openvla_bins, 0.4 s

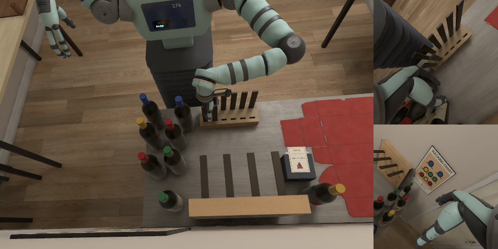R -318 -231 636, 12 39 91, 2 92 -39, 81, tips 13 -10 103, 18 89 104, 3 90 105. L 88 -25 941, 9 92 39, 2 39 -92, 26, tips 13 -20 105, 18 -59 105, 4 -59 105. Base. Camera 1140, -12 -39 -91

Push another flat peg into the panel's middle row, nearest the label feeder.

128 128 128 128 128 128 255 128 128 128 128 128 128 128 128 128 135 108 144 184 130 127 83 128 128 128 128 128 128 128 128 128 128 128 128
